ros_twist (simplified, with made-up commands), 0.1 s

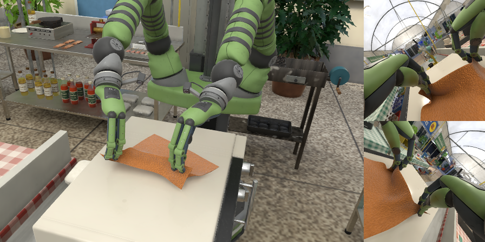R 873 -71 309, 33 0 -94, 80 53 28, 1, tips 15 30 146, 25 45 145, 6 46 144. L 875 94 316, 47 -11 -88, -86 18 -48, 0, tips 14 -31 146, 24 -46 145, 6 -46 144. Camera 1397 217 722, -85 -20 -48, -26 97 5

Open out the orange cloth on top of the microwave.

right_twist: {linear: {x: 0.012, y: -0.015, z: -0.003}, angular: {x: -0.02, y: 0.22, z: 0.13}}
right_gripper: {position: 0.000}
right_thumb: {thumb_x: 0.000, thumb_y: 0.000, thumb_z: 0.000}
right_index: {index_x: 0.000, index_y: 0.000, index_z: 0.000}
right_middle: {middle_x: 0.000, middle_y: 0.000, middle_z: 0.000}
left_twist: {linear: {x: 0.000, y: 0.000, z: 0.014}, angular: {x: 0.10, y: 0.61, z: 0.15}}
left_gripper: {position: 0.000}
left_thumb: {thumb_x: 0.000, thumb_y: 0.000, thumb_z: 0.000}
left_index: {index_x: 0.000, index_y: 0.000, index_z: 0.000}
left_middle: {middle_x: 0.000, middle_y: 0.000, middle_z: 0.000}
